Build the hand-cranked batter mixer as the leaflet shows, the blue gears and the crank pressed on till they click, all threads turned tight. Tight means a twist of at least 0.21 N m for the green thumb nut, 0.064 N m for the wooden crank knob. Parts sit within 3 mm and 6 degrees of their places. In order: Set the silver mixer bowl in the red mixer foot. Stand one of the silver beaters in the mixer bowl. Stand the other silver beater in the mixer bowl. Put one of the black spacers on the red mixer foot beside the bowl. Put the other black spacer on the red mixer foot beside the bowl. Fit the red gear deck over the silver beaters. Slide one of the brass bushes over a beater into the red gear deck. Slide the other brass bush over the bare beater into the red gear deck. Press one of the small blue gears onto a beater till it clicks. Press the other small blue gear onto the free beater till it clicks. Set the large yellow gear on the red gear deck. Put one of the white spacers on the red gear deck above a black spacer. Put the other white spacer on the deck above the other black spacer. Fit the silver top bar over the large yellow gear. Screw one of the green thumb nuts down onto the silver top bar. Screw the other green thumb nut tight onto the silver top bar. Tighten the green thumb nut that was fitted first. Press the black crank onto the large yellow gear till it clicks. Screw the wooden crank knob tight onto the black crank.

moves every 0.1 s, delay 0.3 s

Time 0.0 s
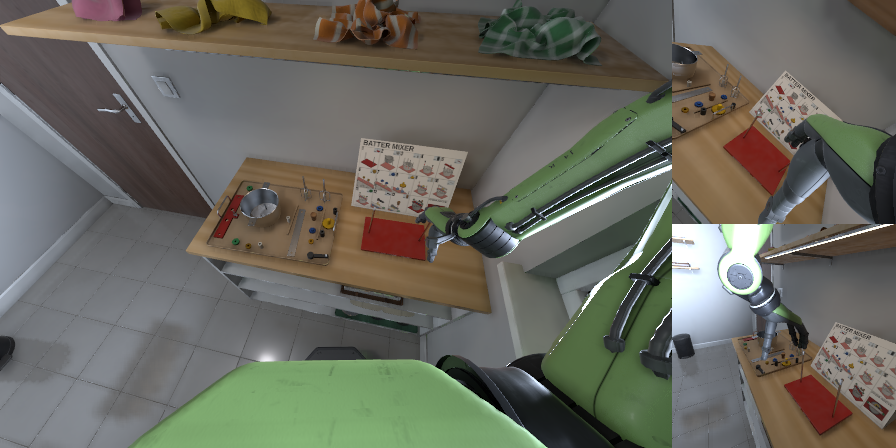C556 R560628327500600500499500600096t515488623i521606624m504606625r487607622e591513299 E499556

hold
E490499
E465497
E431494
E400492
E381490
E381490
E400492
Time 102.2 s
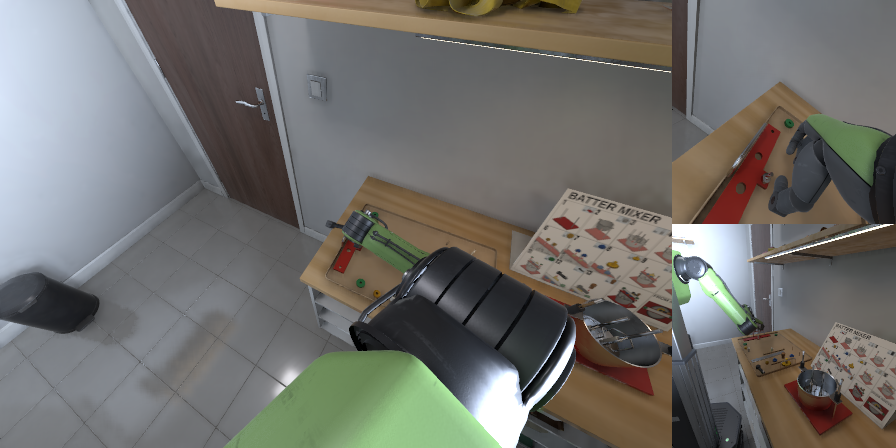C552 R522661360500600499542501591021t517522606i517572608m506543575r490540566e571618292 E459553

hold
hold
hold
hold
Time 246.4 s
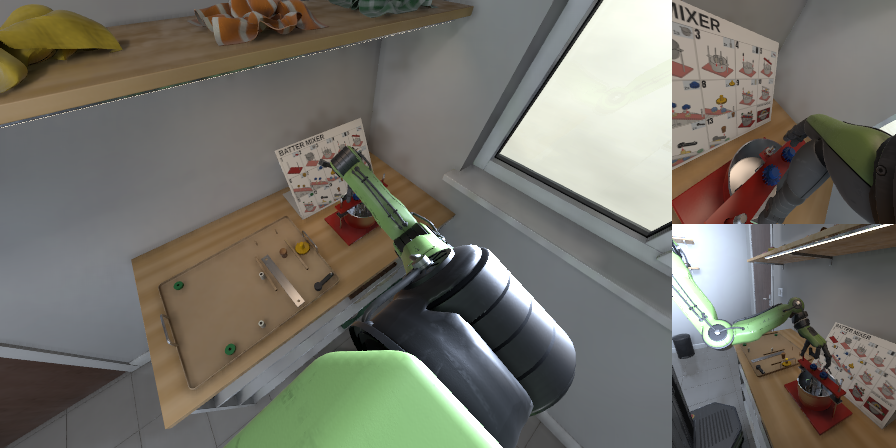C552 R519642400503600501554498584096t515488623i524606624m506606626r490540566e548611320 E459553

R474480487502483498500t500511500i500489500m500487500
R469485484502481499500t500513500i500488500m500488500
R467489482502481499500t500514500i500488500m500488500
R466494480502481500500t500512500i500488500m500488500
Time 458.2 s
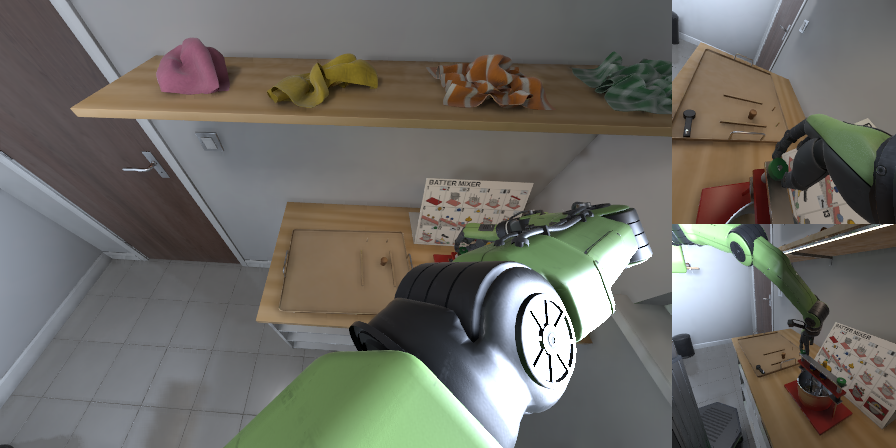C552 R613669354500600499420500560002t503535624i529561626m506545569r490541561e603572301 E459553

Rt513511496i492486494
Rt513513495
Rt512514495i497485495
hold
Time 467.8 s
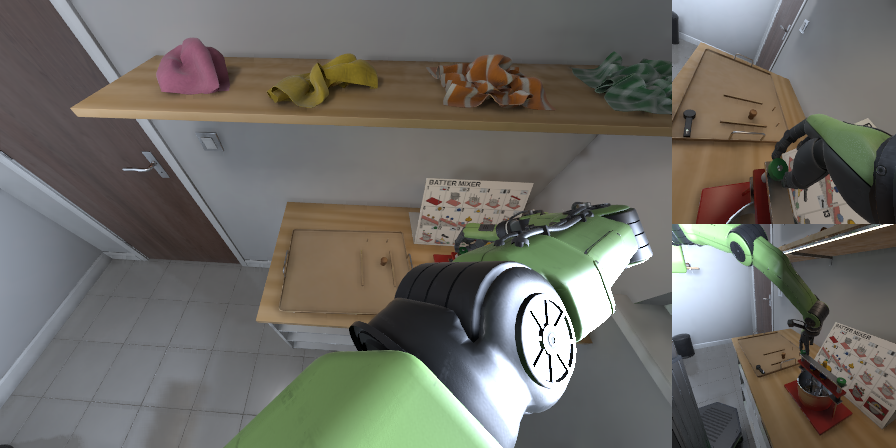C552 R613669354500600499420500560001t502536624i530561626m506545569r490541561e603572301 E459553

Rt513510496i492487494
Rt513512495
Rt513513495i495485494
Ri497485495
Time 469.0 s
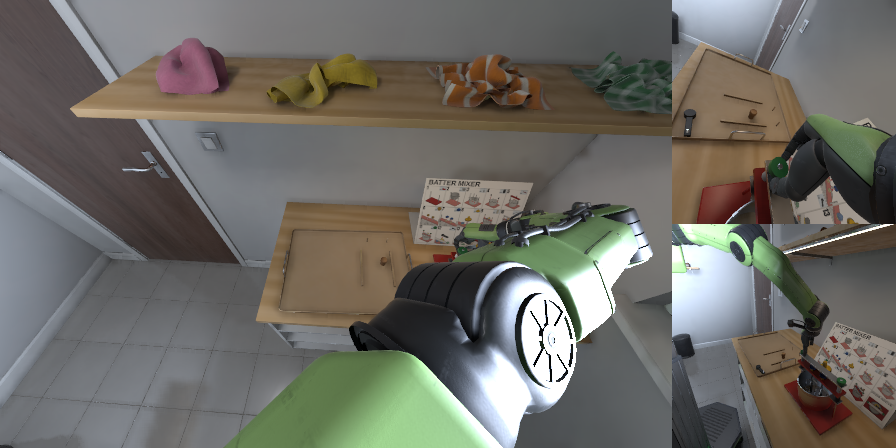C552 R613669353500600499420500560017t516524624i515569625m506545569r490541561e602572301 E459553

Rt496510500i504491499
Rt506513499i495487497
Rt511515498i491484495
Rt512508499i492486496
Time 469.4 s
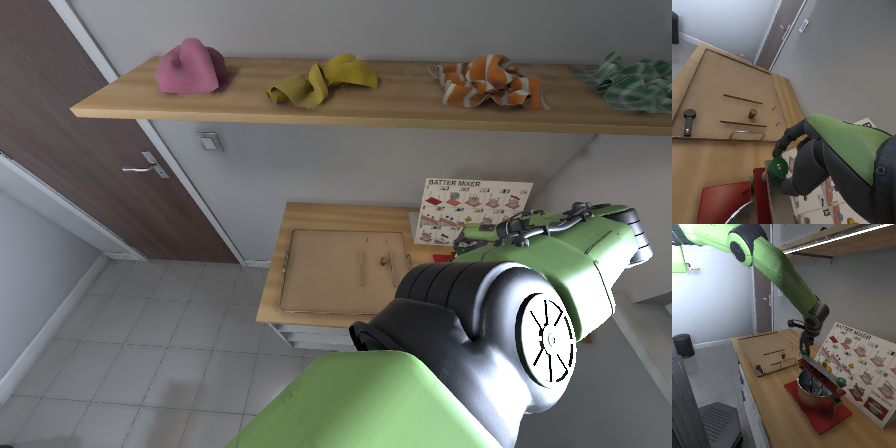C552 R613669353500600499420500560009t499530624i532564626m506545569r490541561e602572300 E459553

R501500500t512507499i493487496
Rt512507498i493487495
Rt512509497i493487494
Rt512511496i492486494
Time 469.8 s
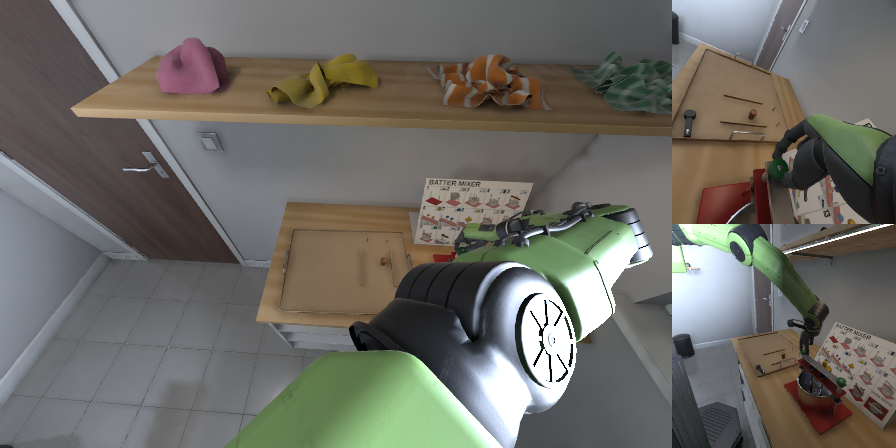C552 R613669353500600499420500560003t503535624i529562626m506545569r490541561e603572301 E459553

Rt512512496i493486494
Rt512514495i494485494
Rt511515495
Rt509516495i498484495
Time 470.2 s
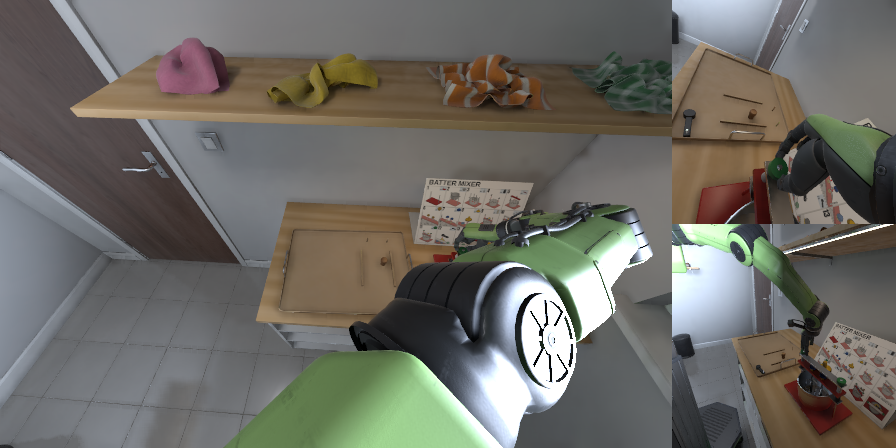C552 R613669353500600499420500560009t508530624i523564626m506545569r490541561e602572301 E459553

Rt503500500i498500500
Rt502497500i499503500
Rt501496500i500504500
Rt497497499i502503499
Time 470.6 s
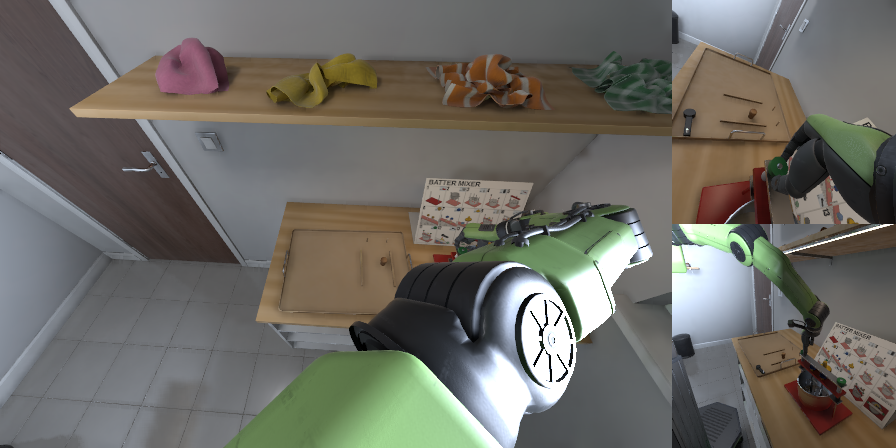C553 R613669353500600499420500560012t516528625i515565625m506545569r490541561e602572300 E459553

Rt490500499i509500499
Rt484505500i514496500
Rt484508500i514492500
Rt492509500i507491500
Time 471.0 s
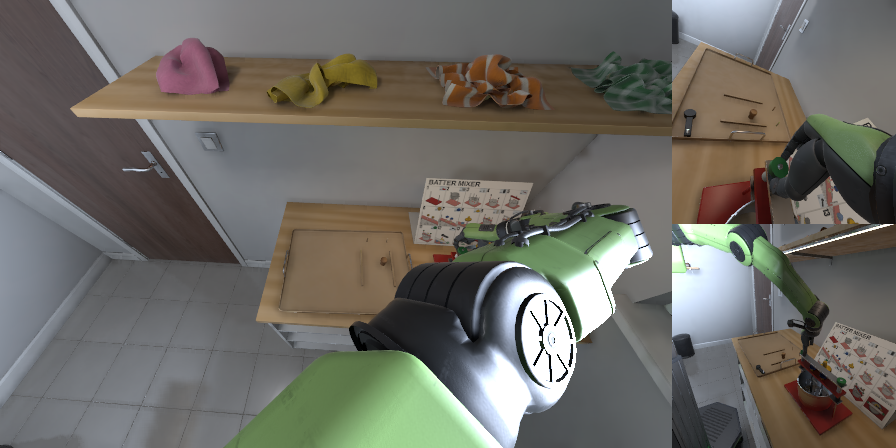C552 R613669353500600499420500560018t515524624i516569625m506545569r490541561e603572301 E459553

Rt503512499i499488498
Rt511514498i493485496
Rt511513498i491484495
Rt512508499i492488496
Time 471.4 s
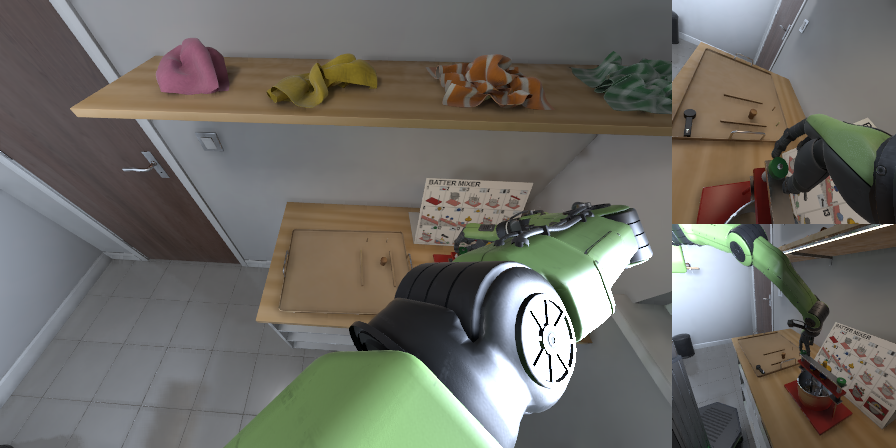C552 R613669353500600499420500560006t498532624i532562625m506545569r490541561e602572301 E459553

Rt512508499
Rt513509498i493488495
Rt513510497i493487495
Rt514512496i493487494
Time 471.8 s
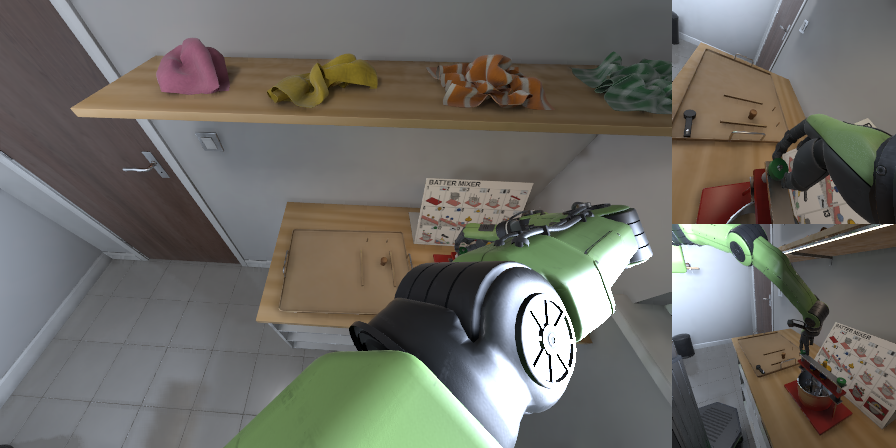C552 R613669354500600499420500560003t502534624i528561626m506545569r490541561e603572301 E459553

Rt513513495i493486494
Rt512514495
Rt511515495i497485495
hold
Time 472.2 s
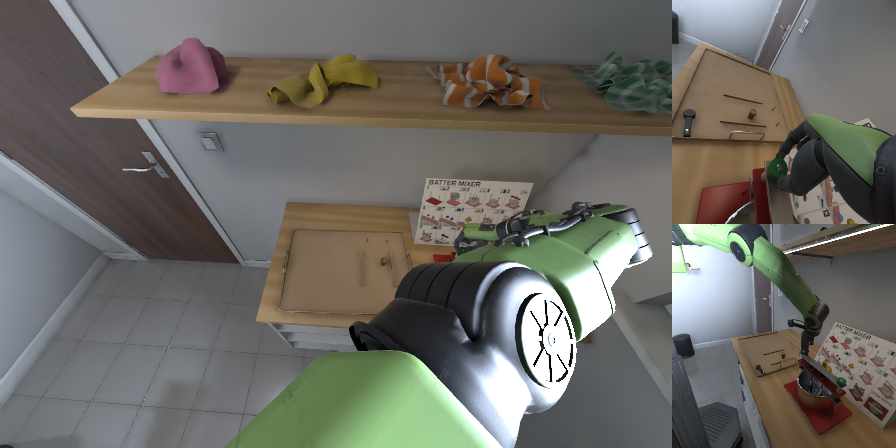C552 R613669354500600499420500560009t508530624i522564626m506545569r490541561e602572301 E459553

Rt503498500i498503500
Rt501495500i499505500
Rt499495500i500505500
Rt493498500i506502500
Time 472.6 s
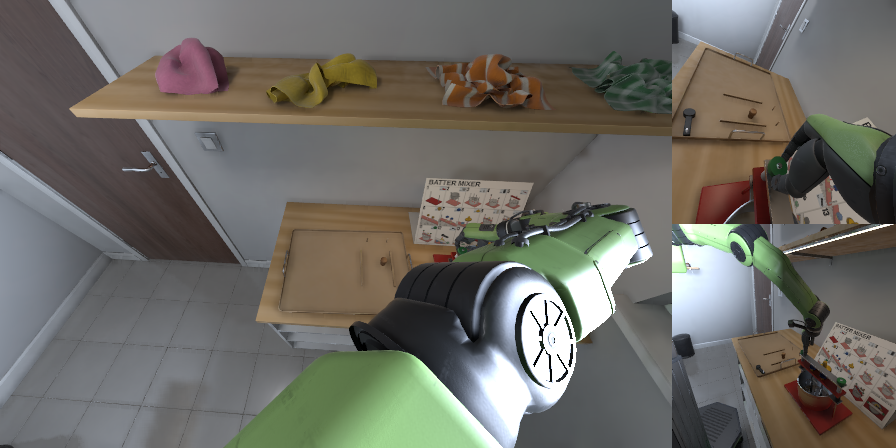C553 R613669353500600499420500560011t516529624i515565625m506545569r490541561e602572300 E459553

Rt487503500i513497500
Rt484507500i516493500
Rt489509499i511492499
Rt498510499i502490498
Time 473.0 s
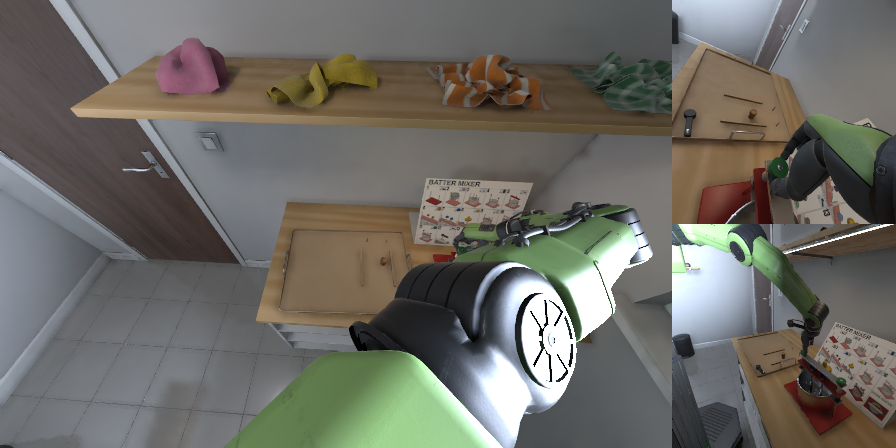C552 R613669353500600499420500560018t512524624i518569625m506545569r490541561e603572301 E459553

Rt507513499i494487497
Rt512514498i491484495
Rt512508499i492487496
Rt512507499
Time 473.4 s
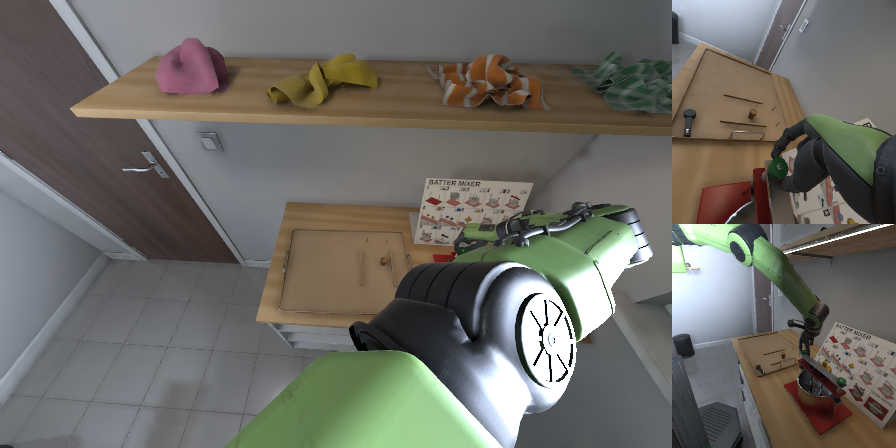C552 R613669353500600499420500560004t500534624i532561625m506545569r490541561e602572301 E459553

Rt512508498i493488495
Rt513509497
Rt513510496i493487494
Rt513511496i493486495
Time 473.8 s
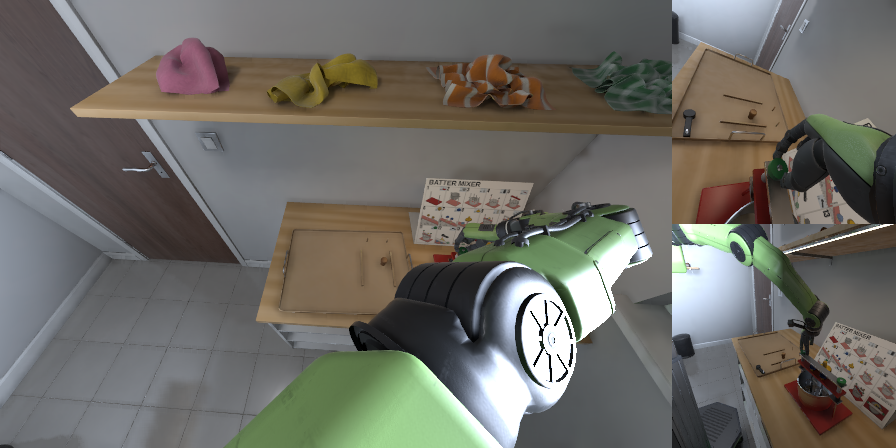C552 R613669354500600499420500560004t504534624i528562625m506545569r490541561e602572301 E459553

Rt513513496i494486495
Rt512514495i496485495
hold
Rt504498500i497501500
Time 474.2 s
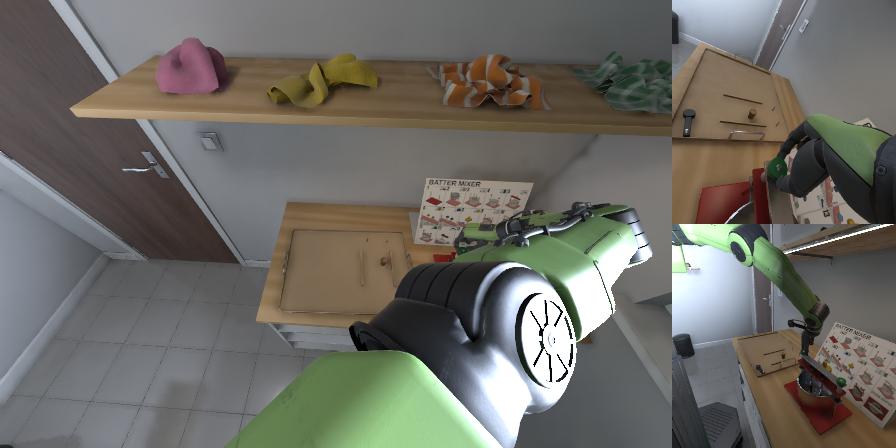C553 R613669353500600499420500560009t509530624i520564625m506545569r490541561e602572300 E459553

Rt503496500i498504500
Rt502495500i499505500
Rt497497500i504503500
Rt489501500i511499500
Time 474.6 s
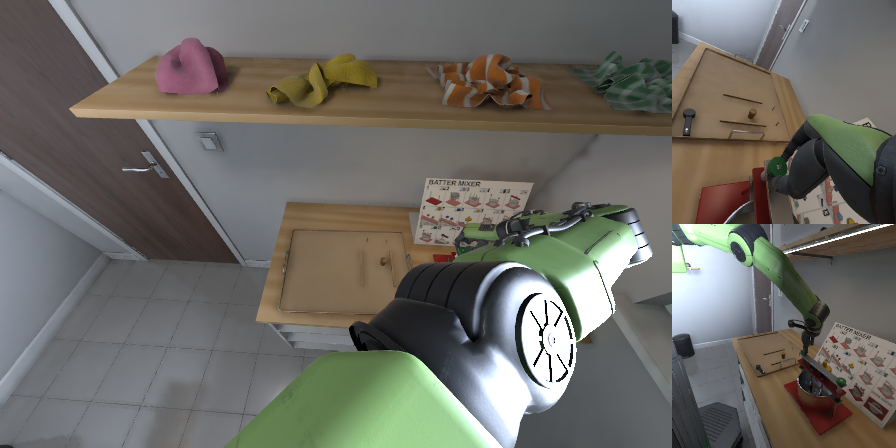C553 R613669353500600499420500560013t514527624i515566625m506545569r490541561e602572300 E459553

Rt484506500i515494500
Rt485508500i513492500
Rt494509500i505491499
Rt504512499i496488497
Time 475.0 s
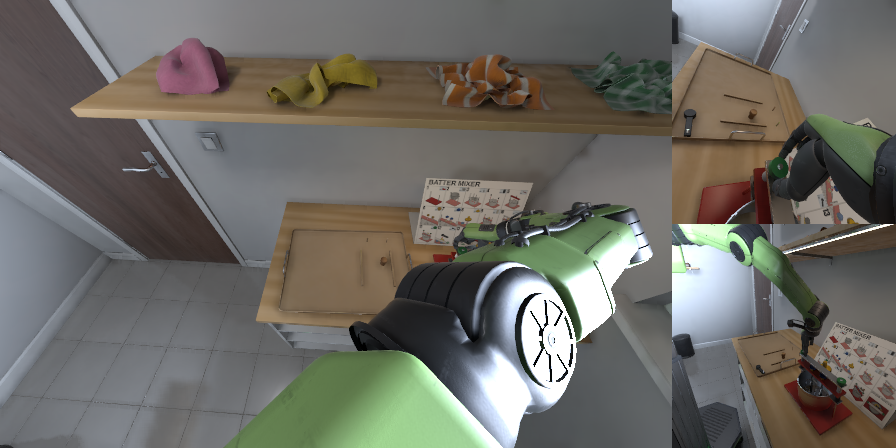C552 R613669353500600499420500560017t509525624i523568625m506545569r490541561e602572301 E459553

Rt511515498i491484495
Rt513509499i492486496
Ri493487496
Rt512507498i493487495
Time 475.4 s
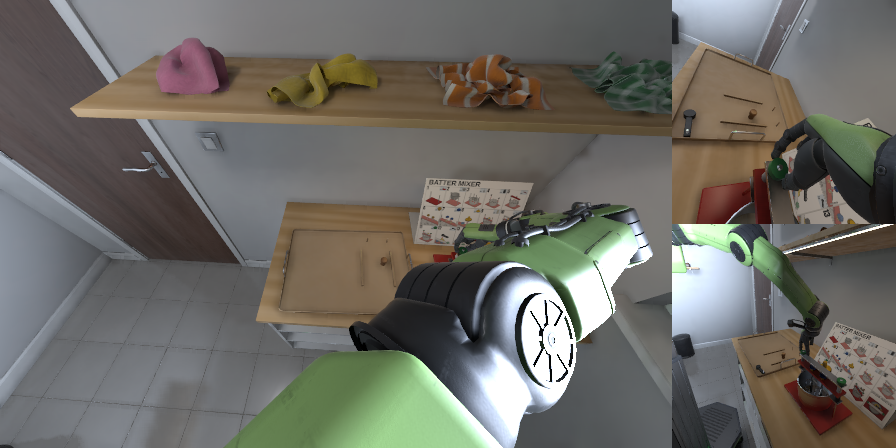C552 R613669353500600499420500560002t501536624i531561625m506545569r490541561e603572301 E459553

Rt512508497
Rt513509497i493487494
Rt513511496i493486494
Rt513512496i493486494
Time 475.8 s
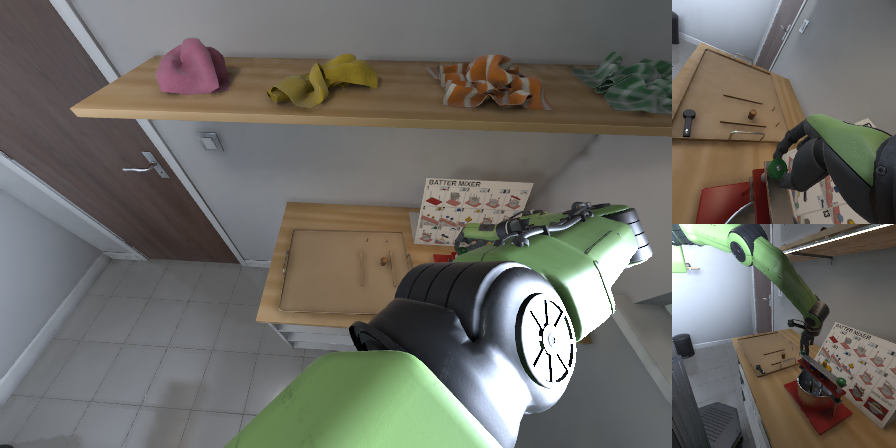C553 R613669354500600499420500560004t504534624i527562626m506545569r490541561e602572301 E459553

Rt512514495
Rt511515495i498485495
Rt505499500i498500500
Rt504497500i499503500
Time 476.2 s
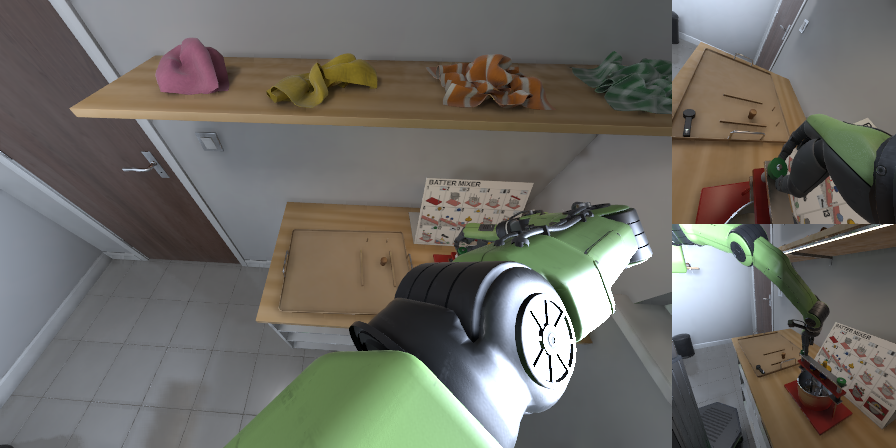C553 R613669354500600499420500560010t510529624i518565625m506545569r490541561e602572300 E459553

Rt503495500i499505500
Rt499496500i501503500
Rt492499500i508500500
Rt485504500i514496500
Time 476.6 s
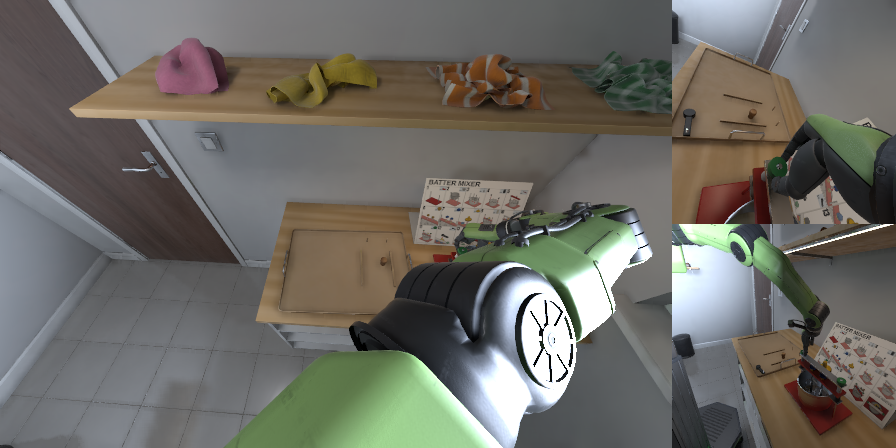C552 R613669353500600499420500560015t515526624i515567625m506545569r490541561e602572300 E459553

Rt484508500i515493500
Rt490509499i509492499
Rt500511499i500489498
Rt509514499i493485496
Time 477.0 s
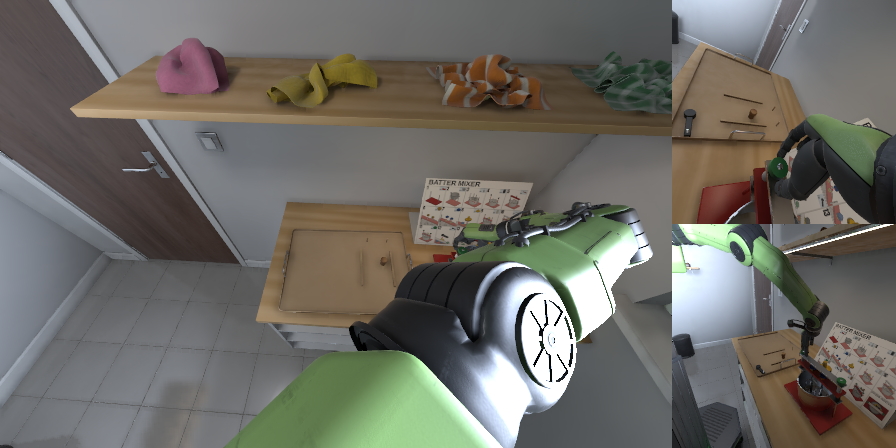C552 R613669353500600499420500560015t505526624i526567625m506545569r490541561e602572301 E459553

Rt512514498i491483495
Rt512508500i492487496
Rt512507499
Rt513508498i492487495
